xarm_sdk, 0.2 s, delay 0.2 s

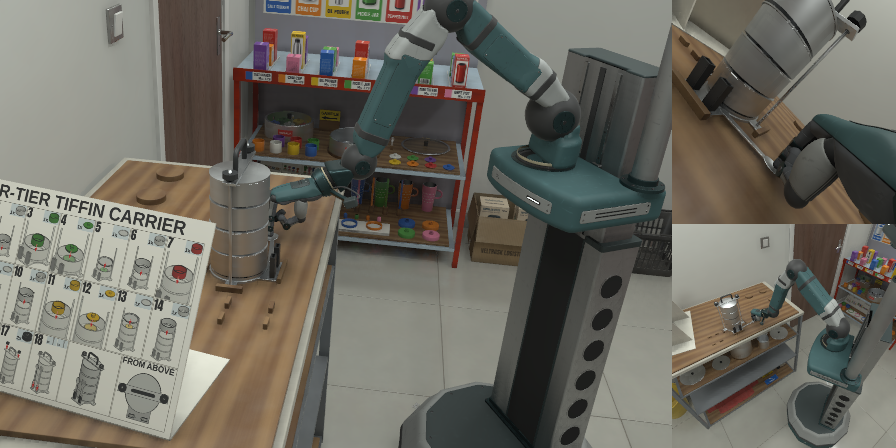R 648 -111 927, 35 -8 -93, 91 -20 36, 0, tips 21 44 80, 17 50 125, 6 44 74. Base. Camera 1079 1163 1620, -37 -82 -45, -92 38 6
arm.set_servo_cartesian([647.5, -111.1, 926.5, 158.9, 0.0, 77.8])
arm.set_gripper_position(0)
arm.move_thumb(21.3, 44.3, 80.1)
arm.move_index(16.8, 50.1, 125.0)
arm.move_middle(5.9, 43.8, 74.0)
base.move(0.0, 0.0, 0.0)

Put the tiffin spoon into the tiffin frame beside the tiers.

arm.set_servo_cartesian([638.3, -131.0, 924.1, 159.3, -0.1, 75.9])
arm.move_thumb(21.2, 44.4, 79.9)
arm.move_index(16.9, 45.7, 123.8)
arm.move_middle(5.9, 43.8, 73.9)
